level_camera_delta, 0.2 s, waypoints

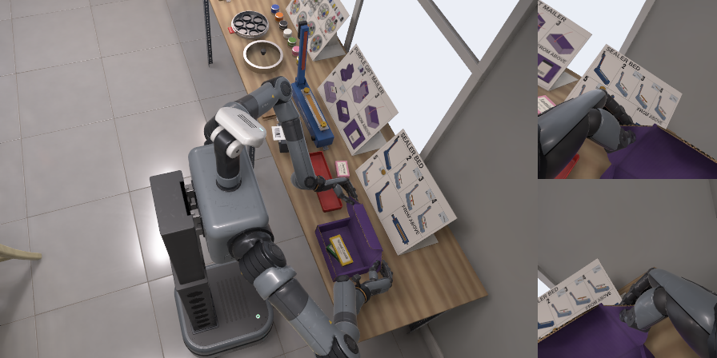R 491 1479 523, 22 36 91, 97 -1 -23, 0, tips 16 38 123, 24 52 125, 6 53 124, -13 53 121. L 417 1482 782, 67 36 -64, -69 0 -72, 0, tips 16 -36 123, 24 -51 125, 6 -51 125, -13 -53 121. Base. Camera 2458, 5 86 50, 100 -6 0

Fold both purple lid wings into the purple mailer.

R490502508505516499501t502508498i500495498m500498499r500497499 L496501486499483500500t501491498i500506498m500505498r500502499 B500500500
